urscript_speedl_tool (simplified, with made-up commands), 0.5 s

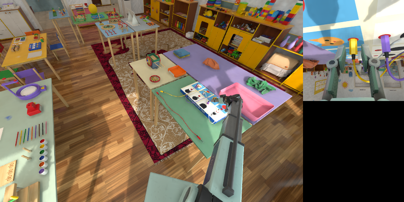R 602 868 772, -23 73 64, -94 0 -34, 28. Base. Camera 943, 0 75 66, 100 0 0

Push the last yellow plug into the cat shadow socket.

speedl(in_tool([-0.069, 0.012, -0.141, -0.01, 0.09, 0.33]), a=5)
rq_move(180)
set_base([0.000, 0.000, 0.000])
